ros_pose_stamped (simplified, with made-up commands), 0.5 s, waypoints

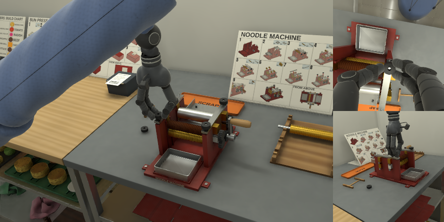R 430 -648 185, 1 0 -100, 45 89 0, 17, tips 0 -21 176, 15 18 177, -15 19 177. Base. Camera -506 -666 760, 85 -1 -52, -7 -99 -11
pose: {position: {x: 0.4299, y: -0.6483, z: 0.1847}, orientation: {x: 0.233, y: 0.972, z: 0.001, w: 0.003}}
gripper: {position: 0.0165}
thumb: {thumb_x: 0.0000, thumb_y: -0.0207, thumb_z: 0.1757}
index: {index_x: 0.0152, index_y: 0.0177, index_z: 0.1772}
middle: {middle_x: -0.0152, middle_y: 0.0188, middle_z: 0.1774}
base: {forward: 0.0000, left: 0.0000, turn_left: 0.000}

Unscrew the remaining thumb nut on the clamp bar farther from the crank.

pose: {position: {x: 0.4324, y: -0.6488, z: 0.1853}, orientation: {x: -0.247, y: 0.969, z: 0.000, w: 0.004}}
gripper: {position: 0.0016}
thumb: {thumb_x: 0.0000, thumb_y: -0.0095, thumb_z: 0.1719}
index: {index_x: 0.0152, index_y: 0.0100, index_z: 0.1753}
middle: {middle_x: -0.0152, middle_y: 0.0091, middle_z: 0.1736}
